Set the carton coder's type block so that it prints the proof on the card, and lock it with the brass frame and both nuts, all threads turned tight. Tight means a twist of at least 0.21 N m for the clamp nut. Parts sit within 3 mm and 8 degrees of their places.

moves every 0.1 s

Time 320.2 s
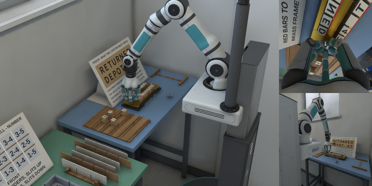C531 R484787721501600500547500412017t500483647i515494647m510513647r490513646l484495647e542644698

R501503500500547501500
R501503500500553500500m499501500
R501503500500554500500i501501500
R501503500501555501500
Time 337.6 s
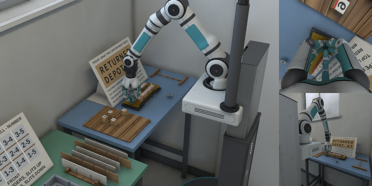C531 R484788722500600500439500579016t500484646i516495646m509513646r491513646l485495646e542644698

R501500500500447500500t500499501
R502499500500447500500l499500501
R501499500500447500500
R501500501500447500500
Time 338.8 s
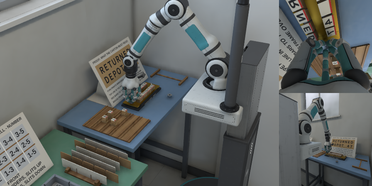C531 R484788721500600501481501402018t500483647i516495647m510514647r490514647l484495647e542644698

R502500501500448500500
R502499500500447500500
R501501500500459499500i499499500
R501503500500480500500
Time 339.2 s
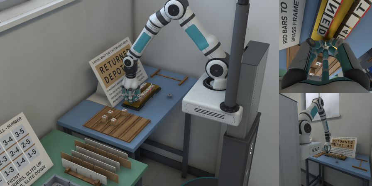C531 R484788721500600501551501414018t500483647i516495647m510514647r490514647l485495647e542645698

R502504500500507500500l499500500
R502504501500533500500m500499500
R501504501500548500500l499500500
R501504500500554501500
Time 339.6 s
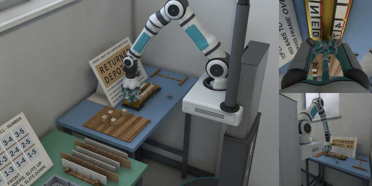C531 R484788721501600501518501402018t500483647i515494646m510513646r490514647l485496646e541645698

R502504500500555501500i501502500r500499500l499499500
R502504500500554500500
R501504500500554500500
R501504500500554501500m499500501
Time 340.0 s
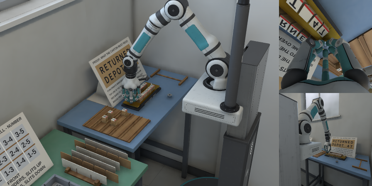C531 R484788721500600501434501425017t500483647i515494646m510513646r490513647l484495646e541645698

R502504500500555501500i501502501l499500501
R502504501500555500500t500501499m499501501
R502504501500554500500l500500501
R502504500500554500500m499502501l501500500
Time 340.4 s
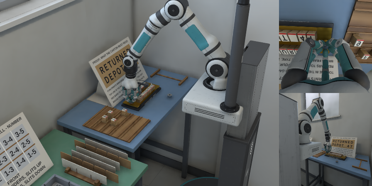C531 R484788721500600501400500495016t500484646i515495646m510512646r490513647l484495647e541645698

R502504500500555500500
R502504500500555500500i502501501
R502504500500554500500t500500501
R502504500500554500500m499503501
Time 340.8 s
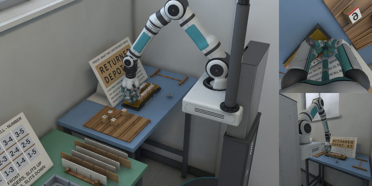C531 R484788722500600500427500568016t500484646i515495646m510512646r490513647l483495647e541645698

R502504500500554500500i503501501
R502504500500554500500
R502504500500555501500t500498500r501500499l502499499
R502504500500555501500i500499500
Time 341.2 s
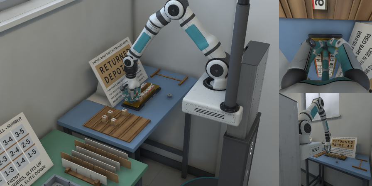C531 R484788722500600500497500600016t500485646i517496647m509513647r490514646l484495647e541645698

R502504500500554500500i499499500
R502503500500554500500t500498501m500503501r501499500l502499500
R502503499500555500500m500503501
R501503499500555500500i499500499
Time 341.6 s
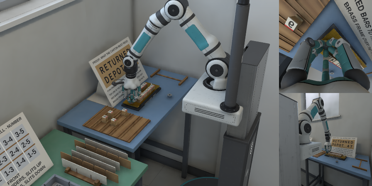C531 R484788722500600501562499578018t500483646i517495647m509514647r491514646l484496646e541645698

R501503500500554500500t500499501
R501503500500554501500i498500499m501501500r499498500
R501503500500554501500m501500500
R501503500500548501500r498497500l501498501
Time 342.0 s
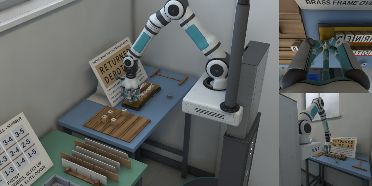C531 R484788721500600500600500502019t500483647i516494647m510515647r492515646l485496646e541645698

R501503500500528500500m500498500r497497500l501497501
R501503500500510500500t500501500
Rr497497500
Ri498501499m500499499l500497500
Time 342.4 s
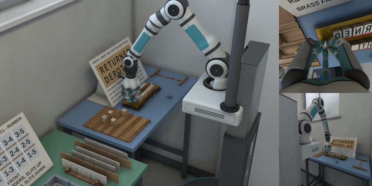C531 R484788721500600500599500486018t500483647i516494647m510514647r490513646l485496647e541645698

R501500501t500498499i500501499m501500499r497500500l498496500
R502492501500500500500r497501500l497495500
R506484503500496500500i501501500m501501500
R515484506500487500500i502500500r500502500l498501500
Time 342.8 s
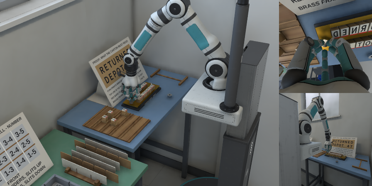C531 R484785722500600500599500489021t500481646i516495646m511514646r487513646l483492646e544643698

R523491510500479500500t500498500i504499500m502503500r500504500l497502500
R528497513500473500500t500494500i507497500m504505500r498506500l494500500
R530499515500468500500t500491500i509497501m505508500r496508500l491498500
R534499516500464500500i507497501
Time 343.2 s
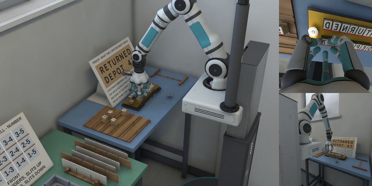C531 R497783728500600500594500535034t500474646i524493646m515520646r485520646l476492646e550639699

R536499517500461500500
R536500517500460500500
R535500516500460500500
R535500516500460499500
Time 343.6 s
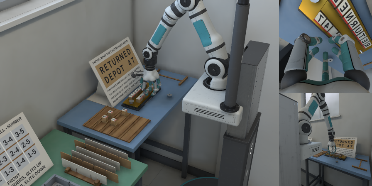C531 R512783735500600500558500581040t500472646i526491647m516523646r484522646l473491646e558636702

R536501517501460499500
R536501517501459500500
R536502516500460500500
R534504516500463499500
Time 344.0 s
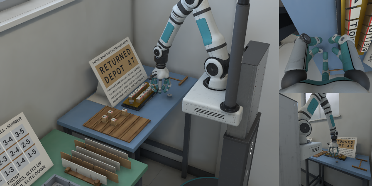C531 R526784741499600500509500600040t500472646i526491647m516523646r484522646l473491646e565634706

R532505515500466499500
R529506513500469499500
R524509511500475500500
R517513508500483500500
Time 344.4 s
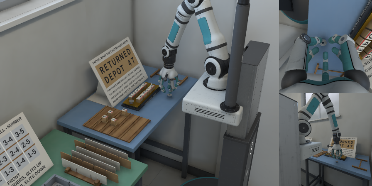C531 R539788748500600500462500592040t500472646i526491647m516523646r484522646l473491646e568634710

R510513504501490499500
R504507501
hold
hold
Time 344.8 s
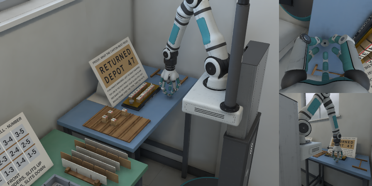C531 R540791749501600501456500590040t500472646i526491647m516523646r484522646l473491646e567636713

R502503500500500501500
R503507501499500501500
R503510501
R501511500
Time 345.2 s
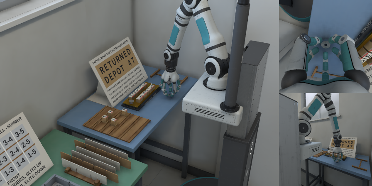C531 R541794749500600500456500590040t500472646i526491647m516523646r484522646l473491646e566638716

R501510500
R501508500
R501506500
R500503500t500501500i498501500m499499500r501499500l501501500
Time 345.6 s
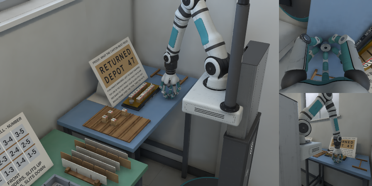C531 R541798749500600500456500590040t500472646i526491647m516523646r484522646l473491646e564640719

Rt500504500i495502500m498496500r503496500l504502500
R501500499
Rt500504500i495502500m497496500r503496500l505501500
Rt500504500i495502500m497496500r503496500l505501500
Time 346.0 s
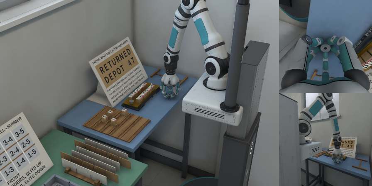C531 R541798749500600500456500590032t500476646i522493647m514519647r486519647l477493647e564641719

Rt500504500i495502500m497496500r503496500l505501500
Rt500504500i494502499m497496500r503496500l505502500
Rt500499500i499500499m500499500r500500499l503501500
Rt500503498i494502496m497495497r503495497l505502497
Rt500506496i489503494m494492494r506491494l509503494
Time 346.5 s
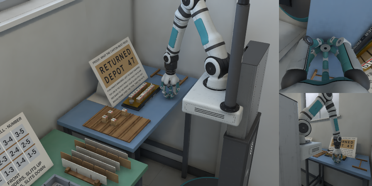C531 R541798749500600500456500590027t500478647i520494648m513517648r488517647l480493648e564641719

Rt500508497i487504494m493490494r507490495l510503494
Rt500507497i488504494m494491495
Rt500504498i492503496m496494497r504494497l507503497
hold
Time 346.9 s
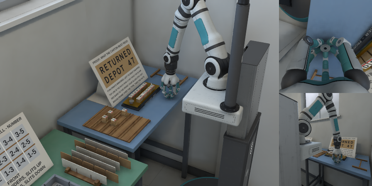C531 R541798749500600500456500590025t500479646i518494647m512516646r489516647l481493646e564641719

hold
Rt500505498
R501498500
R500490500500498500500
R499481501500495500500
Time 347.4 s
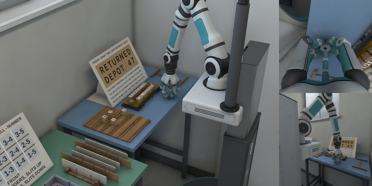C531 R541797749500600500455500589025t500479646i519494647m512516646r488516647l481493647e564640718

R497481504500487500500
R494486507500478500500
R491489510500472500500
R489490511500468500500t500506497i490504495m496492495r505493495l509503495
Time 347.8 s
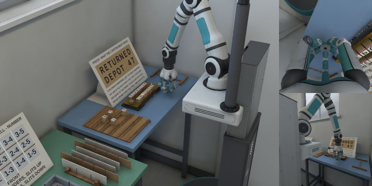C531 R538790752500600500431500572025t500479646i519494647m512516646r488516647l481493647e567637714

R488491512500464501500i489504495m495491495r506492495l510503495
R488492512500461500500t500507497i489504494r506491495
R488492513500459500500l510504495
R488493512500459500500
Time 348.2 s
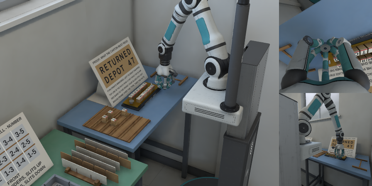C531 R532786757500600500403500523024t500479646i518494647m512516646r489516646l481493646e566637715

R488493512500460501500
R488494512501460501500
R488494513501459500500
R487495513500459500500
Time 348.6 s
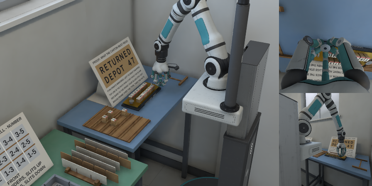C531 R527784763500600500407500463024t500479646i518494647m512516646r489516646l481493646e564639716

R487496512500459500500
R488496512501459500500
R488495512500460500500
R488495512500461501500
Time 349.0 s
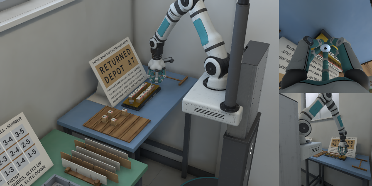C531 R521783768500600500446500416024t500479646i518494647m512516646r489516646l481493646e562641718

R488496512500463501500
R489496511501465500500
R491498509501470500500
R493501508500475501500
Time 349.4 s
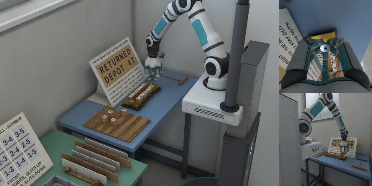C531 R516782773500600500495500400024t500479646i518494647m512516646r489516646l481493646e559643720

R496507505500484501500
R499512502500492500500
R500508501
hold
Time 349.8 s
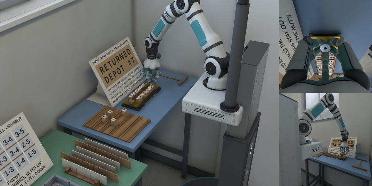C531 R514785775500600500511500401024t500479646i518494647m512516646r489516646l481493646e557646723

hold
hold
hold
R500499499500499500500
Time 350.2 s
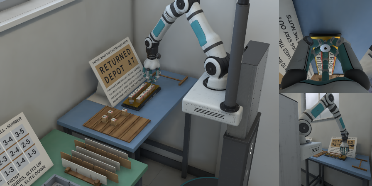C531 R514785775500600500511500401024t500479646i518494647m512516646r489516646l481493646e557646723

R500501499
R500502499501499499500
R500502499
R500502499
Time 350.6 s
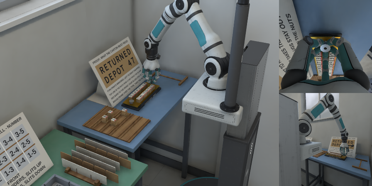C531 R514786774501600501512501401024t500479646i518494647m512516646r489516646l481493646e557647723

R501503499
R501503499
R501503500
R501504500
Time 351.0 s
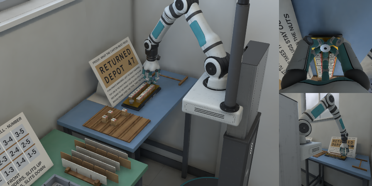C531 R514788774501600501512501401024t500479646i518494647m512516646r489516646l481493646e556647724

R501504500
R501504499
R501503499
hold
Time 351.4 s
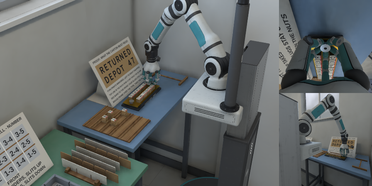C531 R514790774501600501512501401024t500479646i519494647m512516646r489516646l481493646e555649724

R501500499
Rt500506497i491504495m497493496r504493496l509503495
Ri492504496m497494497r503494497l507503496
Ri490504495m497493496r504493496l509503495
Rt500505498i492503496m497494497r503494497l507502497
Rt500502499i497501499m499498499r501498499l502501499
Rt500499500i501500500m500501500r500501500l499500500
hold
Rt500499500i501500500m501501500r499501500l499500500
Rt500499500
Ri501500500m501501500r499501500l499500500
hold
R500499500
hold
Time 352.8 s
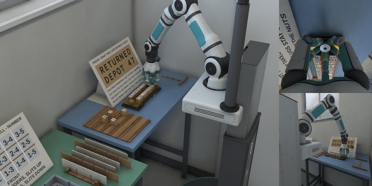C531 R514790774501600501512501401030t500476646i521493647m513518646r487518646l479492646e555649725

hold
R501496500t500501500
R501492500
R501489500
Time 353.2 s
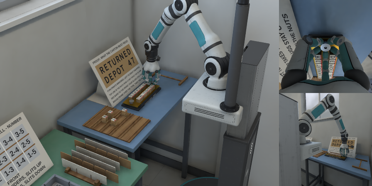C531 R514789774501600501512501401029t500477646i521493647m514518646r487518646l479493646e556648724

R501489500499499500500t500501500i497501499m499499500r501499500l501501500
R501493500499494500500t500504500i494502499m497497500r503496500l504502500
R500497500500489500500t500504500
R500499499500486500500t500505500m497496500l505502500
